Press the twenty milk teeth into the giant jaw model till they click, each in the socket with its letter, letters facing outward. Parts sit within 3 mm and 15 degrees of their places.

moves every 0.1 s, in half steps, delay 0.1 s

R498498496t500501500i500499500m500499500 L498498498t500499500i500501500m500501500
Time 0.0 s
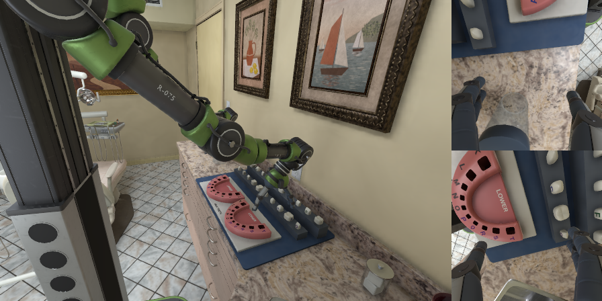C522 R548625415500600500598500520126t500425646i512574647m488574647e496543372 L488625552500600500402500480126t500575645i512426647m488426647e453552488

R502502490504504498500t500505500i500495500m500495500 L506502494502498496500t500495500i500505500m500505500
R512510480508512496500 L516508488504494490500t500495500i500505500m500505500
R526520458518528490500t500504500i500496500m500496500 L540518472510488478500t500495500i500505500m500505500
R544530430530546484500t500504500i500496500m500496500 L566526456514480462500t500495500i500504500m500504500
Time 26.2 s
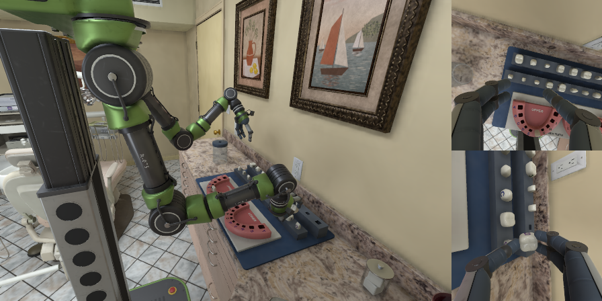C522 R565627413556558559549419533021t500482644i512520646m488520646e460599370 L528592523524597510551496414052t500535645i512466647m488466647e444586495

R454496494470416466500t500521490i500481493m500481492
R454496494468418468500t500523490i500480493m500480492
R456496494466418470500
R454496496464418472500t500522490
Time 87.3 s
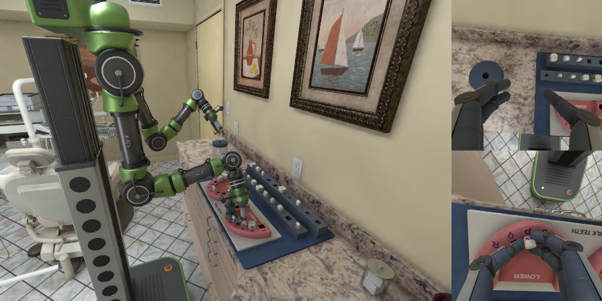C522 R511644418490599503442492581004t500490642i512514645m488509645e427601404 L493592551547586519537501407052t500535645i512466647m488466647e405598519

R498498500t500499500i500502500m500502500
R496488498t500498500i500503500m500503500
R496474500t500497500i500503501m500504500
R488458508i500503501
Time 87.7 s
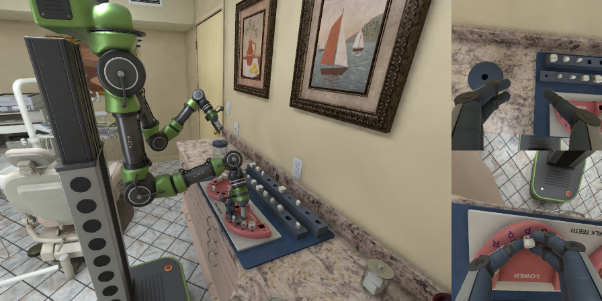C522 R512643418489599502442492581010t500487643i512516645m488512645e427601404 L494592551546587519537501407052t500535645i512466647m488466647e405598519

R482452518t500499500i500502500
R476462526t500497501i500501500m500505501
R476478526t500497501
R484492518t500495502i500501501m500505501
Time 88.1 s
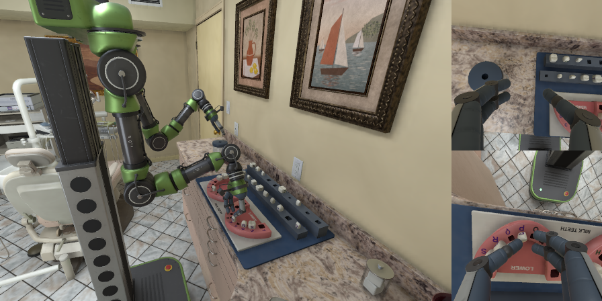C522 R509636420489599502442492581015t500485643i512519645m488515645e427601404 L493592551546587519537501407052t500535645i512466647m488466647e405598519

R490498508t500496502i500502501
R496500502t500497502
Rt500498501
hold
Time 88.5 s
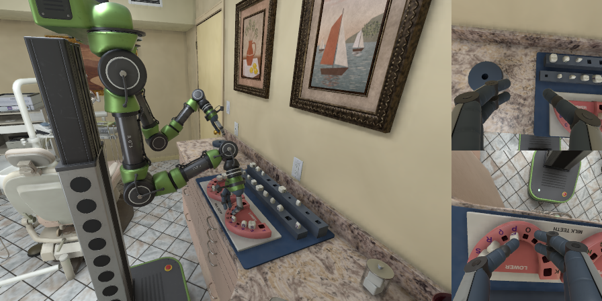C522 R507635423489599502442492581025t500479646i512520646m488520646e426601403 L494592551546587519537501407052t500535645i512466647m488466647e405598519

Rt500499500m500501501
R498502500
R498508500
R498512500
R498514500
R498514498
R498516498
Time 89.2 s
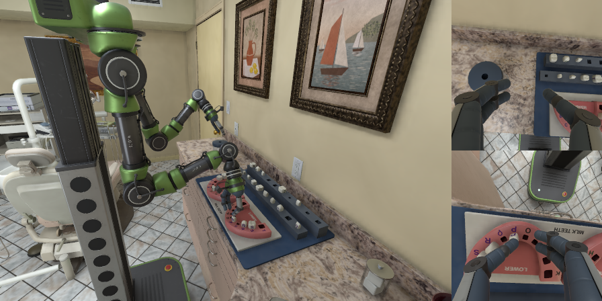C522 R507637423489599502442492581025t500479645i512520646m488521647e426601403 L493592551546587519537501407052t500535645i512466647m488466647e405598519

R498520500
R498524500t500497501
R496528500
R496530500t500495503
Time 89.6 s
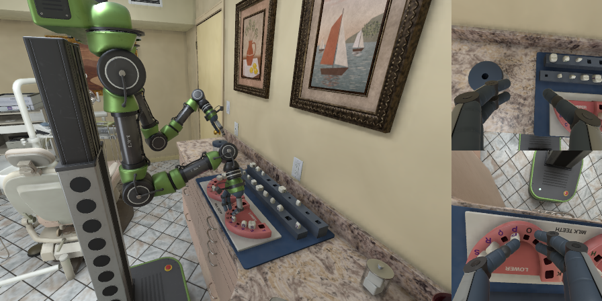C522 R508637423490600502442493581023t500481644i512520646m488521647e426601403 L493592551546586519537501407052t500535645i512466647m488466647e405598519

R494534500t500494504
R494538500t500492504
R494542500t500491505
R502500500500500502500t500489505
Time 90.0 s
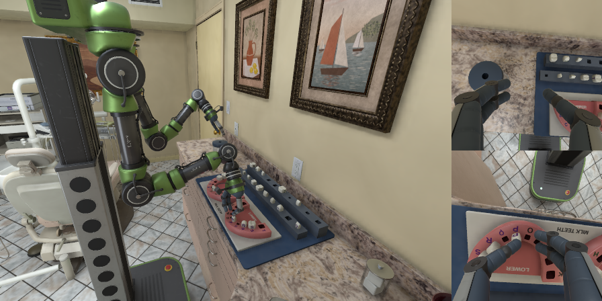C522 R508638422492600501442495581021t500483643i512520646m488521647e426600403 L493592551546586519537501407052t500535645i512466647m488466647e405597519

Rt500488506
R502502500502500502500t500488506
Rt500490504
Rt500490503
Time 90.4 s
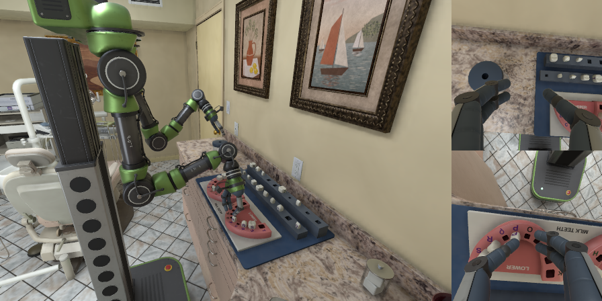C522 R508637423492600500442496581024t500479646i512520646m488521647e426601403 L493592551546587519537501407052t500535645i512466647m488466647e405598519

hold
hold
R500510496t500491502
R500504496
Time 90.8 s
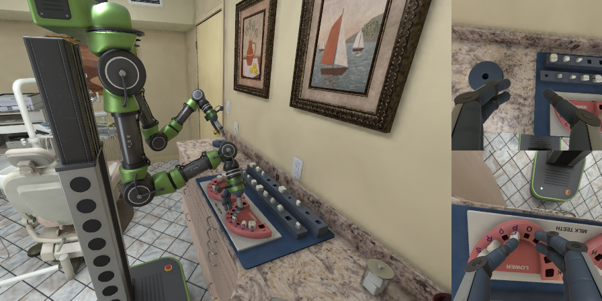C522 R508637423492600500442495581026t500478647i512520646m488521647e426601403 L493592551546586519537501407052t500535645i512466647m488466647e405598519

R500494496
R500484496t500491501
R498474496t500495500
R498472498t500504499
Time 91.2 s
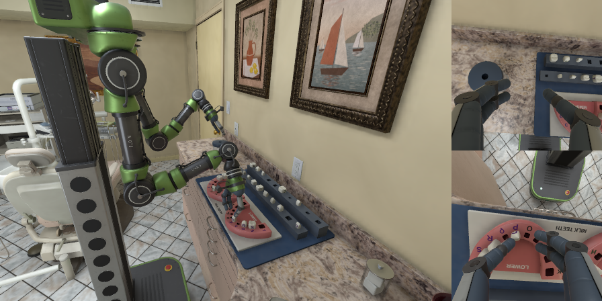C522 R509636423491600501442494581033t500471648i512520646m488521647e426601403 L494592551546587519537501407052t500535645i512466647m488466647e405598519

Rt500507498
R498490500t500507498
hold
hold
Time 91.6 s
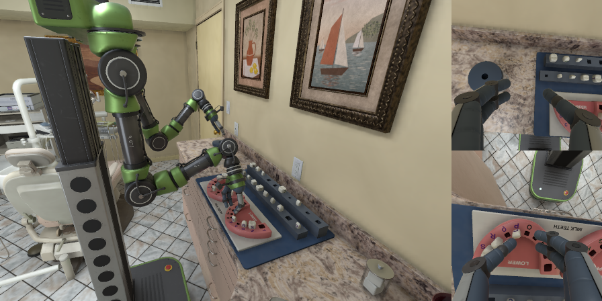C522 R508633423491600501442494581028t500476646i512520646m488521647e427601404 L493592551546587519537501407052t500535645i512466647m488466647e405598519

R498500498
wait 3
R498500498
hold
R498500498
hold
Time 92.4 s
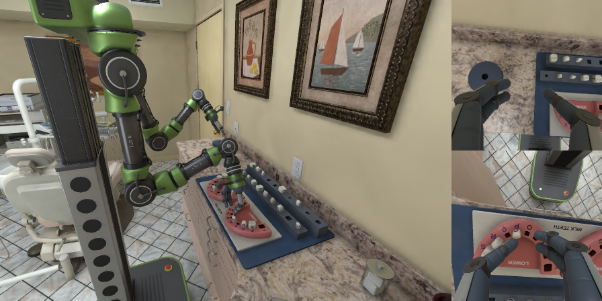C522 R508633422491600501442494581026t500477646i512520646m488521647e427601404 L494592551546587519537501407052t500535645i512466647m488466647e405598519

hold
R498502498t500505500i500496500m500494500
R498504496
R500508494t500505500i500496500m500494500
R500510492t500505500i500496500m500494500
R500512490t500505500i500496500m500494500
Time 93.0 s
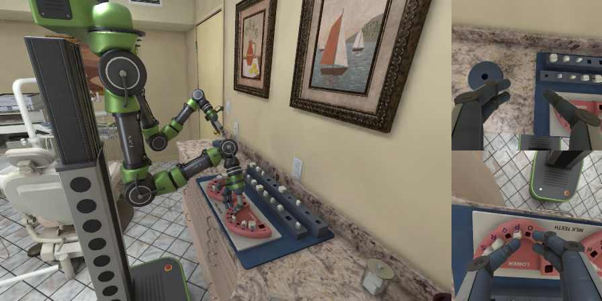C522 R508634422491600501442494581015t500483646i512516646m488514647e426601404 L493592551546587519537501407052t500535645i512466647m488466647e405598519

R500510490t500505500i500496500m500494499
R500510492t500505500i500496500m500494499
R500508494t500505500i500496500m500494500
Rt500505500i500496500
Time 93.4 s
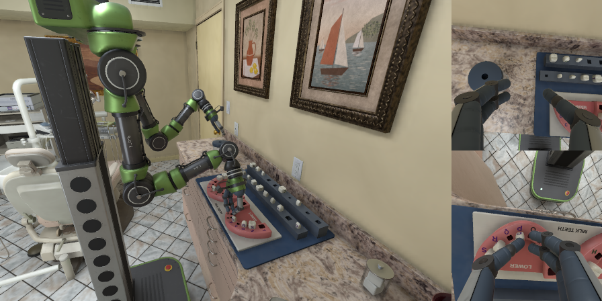C522 R509636420491600501442494581003t500489646i512511646m488507646e426601403 L493592551546587519537501407052t500535645i512466647m488466647e405598519

Rt500505500i500496500m500497500
Rt500504500i500495500
Ri500495500
Rt500503498i500498499m500497499
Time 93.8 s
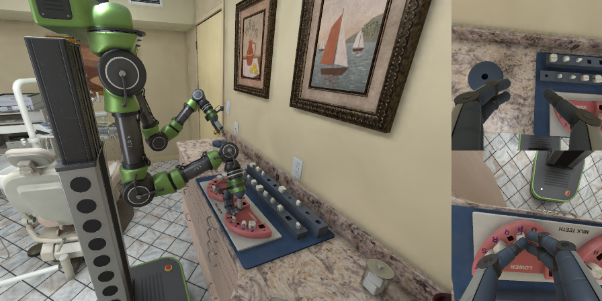C522 R509636420491600501442494581000t500494646i512507647m488505647e426601403 L494592551546587519537501407052t500535645i512466647m488466647e405598519

Rt500510495i500494497m500492496
Rt500518490i500488494m500485493
Rt500512494i500492496m500490495
R500500498t500504498i500498499m500496498
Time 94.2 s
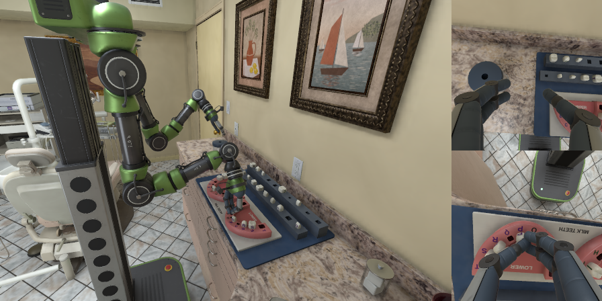C522 R509636420491600501442494581000t500498644i512504645m488503646e426601403 L494592551546587519537501407052t500535645i512466647m488466647e405598519

R502502494t500500501i500501501m500499500
R502506494
R502510496t500501500
R500512498t500500499i500500499m500499499
R498514498i500500499
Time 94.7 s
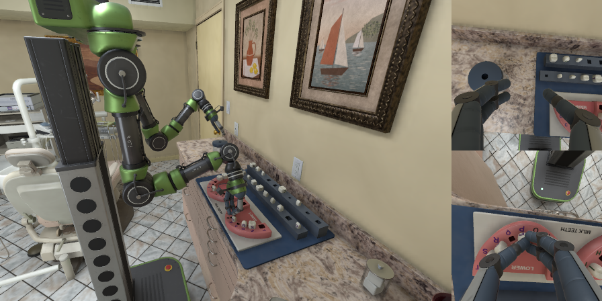C522 R509637420491600501442494581000t500496645i512506646m488504647e426601403 L494592551546587519537501407052t500535645i512466647m488466647e405598519

R498516498t500503498i500497499m500496498
R498520498t500513493i500488495m500488494
R496522500t500520488i500481491m500481490
Rt500518488m500481490
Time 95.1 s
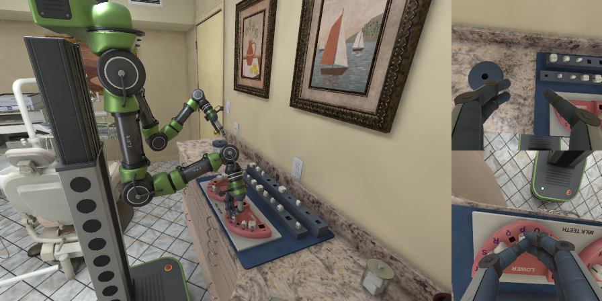C522 R510638419492600501442494581000t500500642i512504645m488503646e426601403 L493592551546586519537501407052t500535645i512466647m488466647e405598519

Rm500483491
Rt500513492i500485492
Rt500513492
Rm500483491
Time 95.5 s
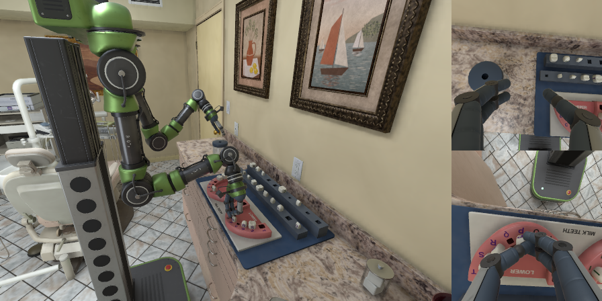C522 R509640420491600501442494581000t500504639i512503645m488502645e425601403 L493592551546587519537501407052t500535645i512466647m488466647e405598519

R500504494i500485492
Rt500514492
Rm500483491
hold
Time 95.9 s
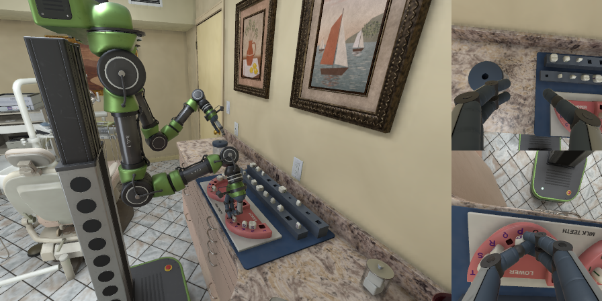C522 R509640420491600501442494581000t500504640i512503645m488502645e425601403 L493592551546587519537501407052t500535645i512466647m488466647e405598519

Rt500511493i500487493m500485492
R500498498t500505497i500492496m500490496
R500486498t500499500i500497499m500495498
R500472498t500493503i500502501m500500501
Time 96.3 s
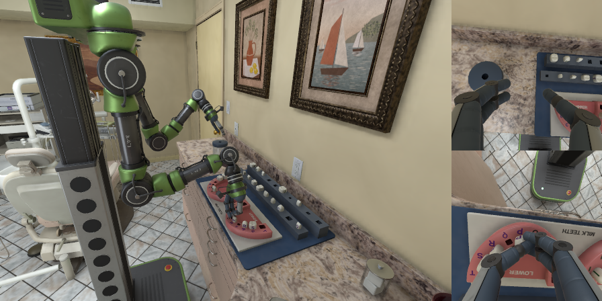C522 R509640420491600501442494581000t500504640i512503645m488502645e425601403 L493592551546587519537501407052t500535645i512466647m488466647e405598519

R500462498t500493503i500503501m500501501
R498462498i500503501
Rt500495502m500501500
hold
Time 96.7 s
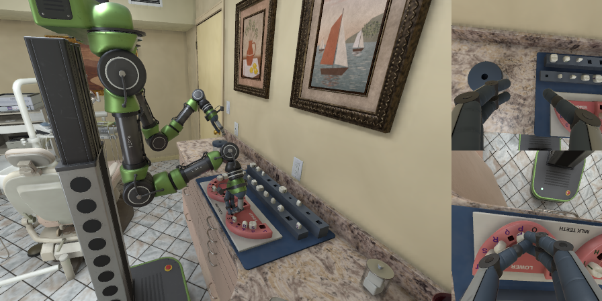C522 R510635419491600501442494581000t500500641i512504646m488503646e426601403 L494592551546587519537501407052t500535645i512466647m488466647e405598519

Ri500503501
hold
Rt500495502m500502501
hold
Ri500503501
R500498498500500498500t500494502i500504501m500503501
R502498494498502496500t500489502i500507501m500507501
